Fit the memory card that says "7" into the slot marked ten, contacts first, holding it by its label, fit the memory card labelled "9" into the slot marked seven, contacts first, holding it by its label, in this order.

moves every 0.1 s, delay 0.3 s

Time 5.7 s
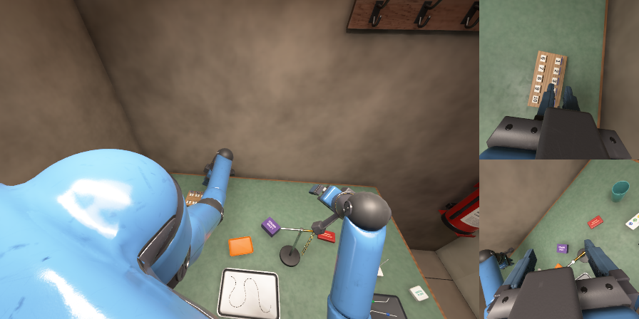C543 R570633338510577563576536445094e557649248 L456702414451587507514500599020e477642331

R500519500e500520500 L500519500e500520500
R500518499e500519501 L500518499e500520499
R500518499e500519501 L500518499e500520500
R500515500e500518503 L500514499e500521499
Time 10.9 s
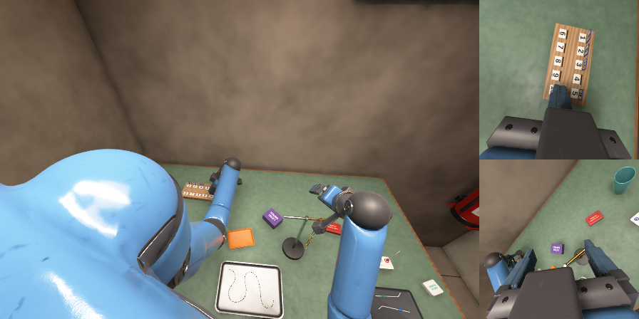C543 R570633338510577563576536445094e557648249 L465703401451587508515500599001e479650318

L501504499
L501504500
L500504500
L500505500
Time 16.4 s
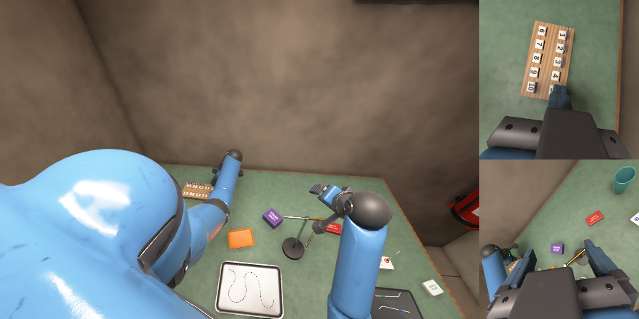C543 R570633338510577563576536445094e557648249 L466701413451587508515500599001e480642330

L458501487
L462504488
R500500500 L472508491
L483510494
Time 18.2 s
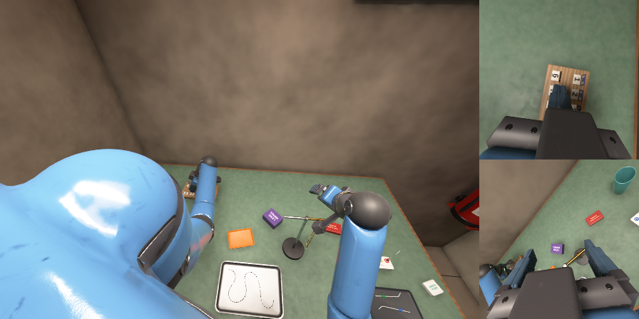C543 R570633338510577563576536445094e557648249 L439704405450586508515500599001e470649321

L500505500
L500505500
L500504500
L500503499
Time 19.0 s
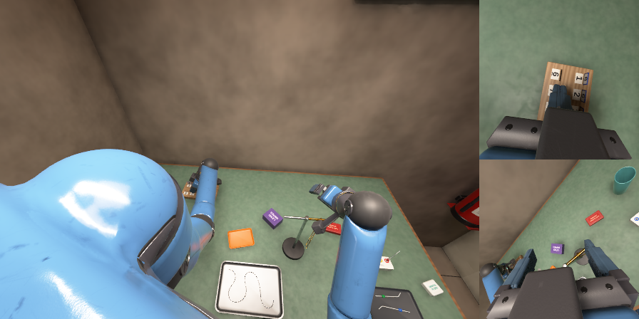C543 R570633338510577563576536445094e557648249 L439708405450586508515500599001e470648321

hold
hold
hold
hold
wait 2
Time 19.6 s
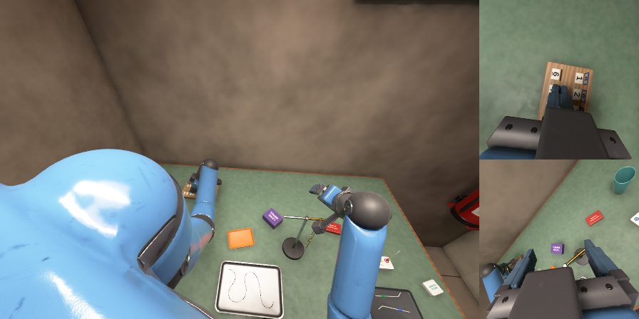C543 R570633338510577563576536445094e557648249 L439708405450586508515500599019e470648321

L500498499
L500494500
L500490500
L499487500
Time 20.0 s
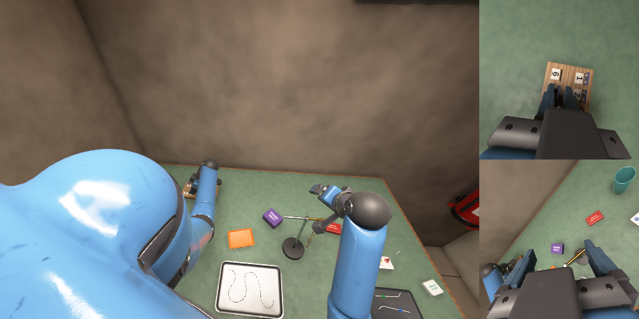C543 R570633338510577563576536445094e557648249 L439708405450586508515500599020e470648321

L500484499
L500479497
L502474494
L503470488
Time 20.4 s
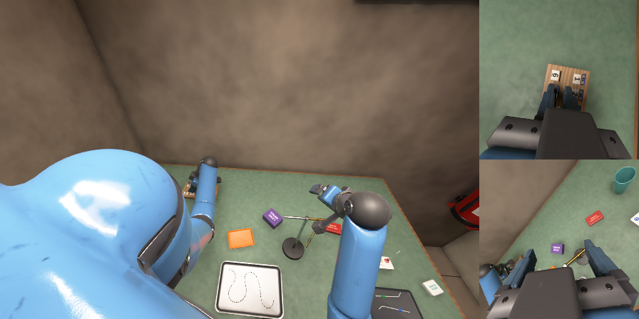C543 R570633338510577563576536445094e557648249 L439704405450586508515500599020e470649320

L505469483
L506474480
L506480481
L505486484
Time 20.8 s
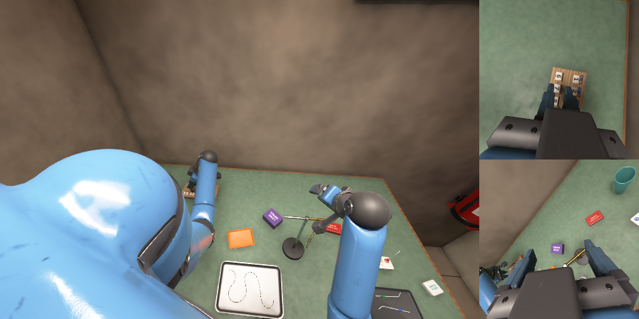C543 R570633338510577563576536445094e557648249 L441690400450586508516499599020e470651316

L503492489
L501497495
hold
hold
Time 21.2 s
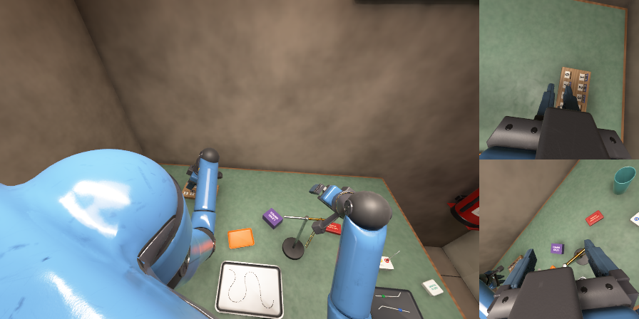C543 R570633338510577563576536445094e557648249 L443683393450586508515499599020e471654311

hold
hold
hold
hold
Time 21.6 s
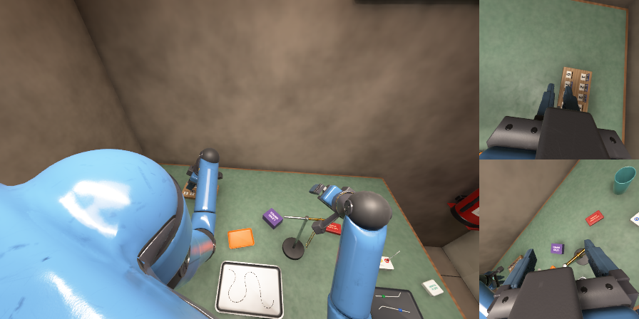C543 R570633338510577563576536445094e557648249 L443683393450586508515500599020e471654311

hold
hold
hold
hold
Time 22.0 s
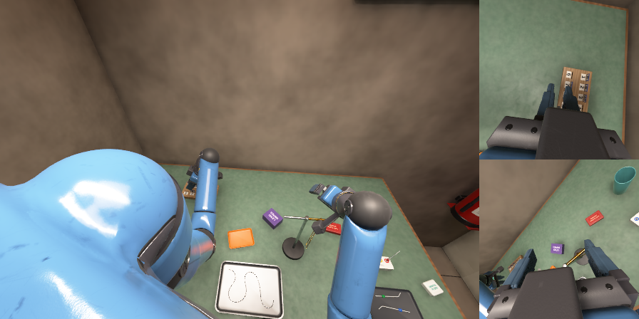C543 R570633338510577563576536445094e557648249 L443683393450586508515500599020e471654311

hold
hold
hold
hold
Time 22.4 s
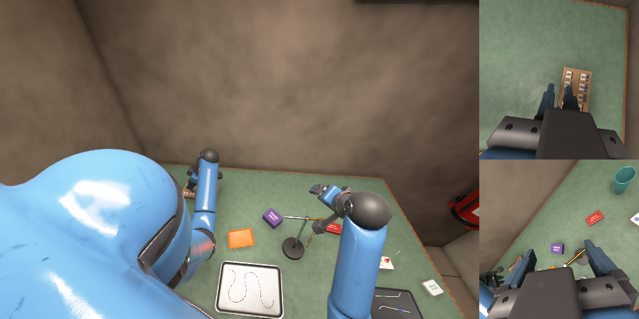C543 R570633338510577563576536445094e557648249 L443683393450586508515500599020e471654311

done
